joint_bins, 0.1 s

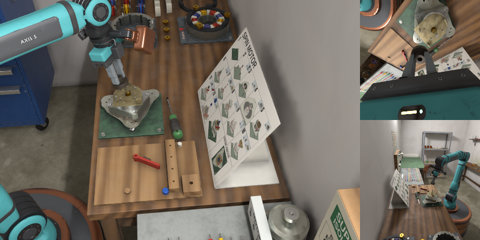R joints -16 -19 112 -11 82 66, 480 71 1015, 14 -16 -98, 76 65 -1, 24. Camera 233 -841 1801, 30 62 -73, 89 -46 -1

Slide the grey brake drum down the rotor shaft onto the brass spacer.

123 131 130 125 124 135 33
